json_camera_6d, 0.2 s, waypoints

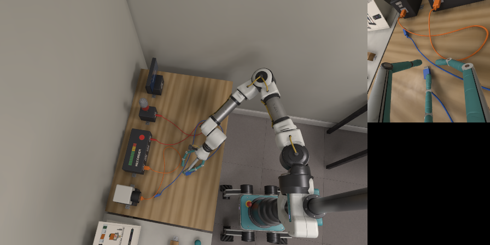R 11 260 1583, -53 63 57, 34 -45 82, 40, tips 0 -26 200, 23 13 200, -22 13 199. Camera 1619, -4 -32 -95
{"arm": {"position": [0.011, 0.260, 1.583], "rotation": [-0.773, -0.633, -0.028, 0.343, -0.454, 0.822], "gripper": 0.040, "thumb": [0.000, -0.026, 0.200], "index": [0.023, 0.013, 0.200], "middle": [-0.022, 0.013, 0.199]}}

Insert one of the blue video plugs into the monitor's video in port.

{"arm": {"position": [0.024, 0.254, 1.575], "rotation": [-0.712, -0.696, 0.099, 0.457, -0.352, 0.816], "gripper": 0.040, "thumb": [0.000, -0.026, 0.200], "index": [0.023, 0.013, 0.200], "middle": [-0.022, 0.012, 0.200]}}
